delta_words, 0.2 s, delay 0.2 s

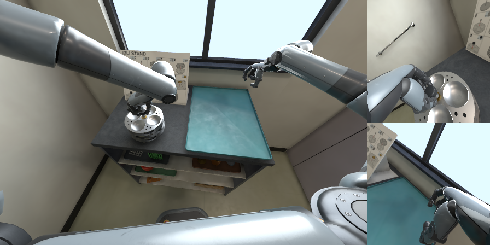R 347 367 582, -17 99 -2, -15 0 99, 22, tips 17 20 107, 26 73 109, 6 43 74, -13 40 67. L -187 393 392, -8 100 1, 100 8 0, 22, tips 18 -28 123, 26 -69 125, 6 -64 124, -14 -43 56. Base. Head -5 50. Camera 545, 0 77 64, 100 0 0

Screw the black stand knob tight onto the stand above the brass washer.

R right 0 open 1t500500500i500500500m500500500r500500500 L left 1 down 2 near 2 cw 25 close 15t501482495i499511497m500506498r500500500 B500500500
